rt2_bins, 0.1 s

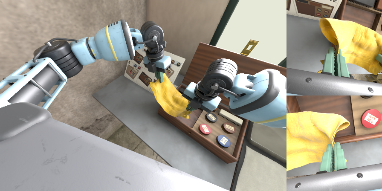R 472 -79 168, 14 5 -99, -36 -93 -10, 4. L 555 83 214, 6 -26 -96, -38 -90 21, 3. Base. Head 20 50. Camera 159 26 562, 60 22 -77, 34 -94 0

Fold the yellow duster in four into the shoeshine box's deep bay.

0 138 124 123 127 126 128 255 135 120 130 126 126 128 243 128 128 128 128 128
